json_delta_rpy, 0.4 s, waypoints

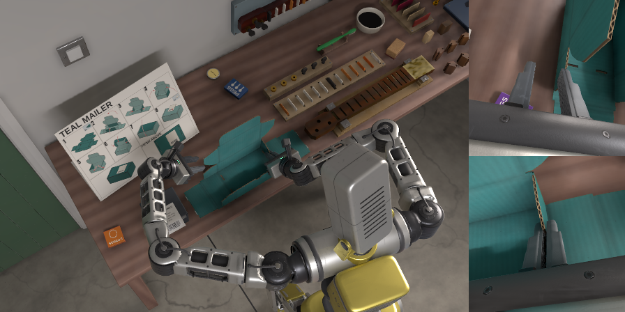R 483 55 31, 74 18 -64, 23 -97 0, 2. L 506 305 83, 18 -74 -65, -97 -23 0, 30. Base. Camera -226 448 1638, 42 -15 -90, -33 -94 1

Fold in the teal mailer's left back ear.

{"right": {"position": {"x": 0.2, "y": -0.1, "z": 0.0}, "rotation": {"roll": 0.0, "pitch": -0.1, "yaw": 0.0}, "grip": 0.00}, "left": {"position": {"x": 0.2, "y": -16.4, "z": -35.3}, "rotation": {"roll": 3.1, "pitch": 0.7, "yaw": 0.0}}, "base": {"forward": 0.1, "left": 0.0, "turn_left": 0.0}}
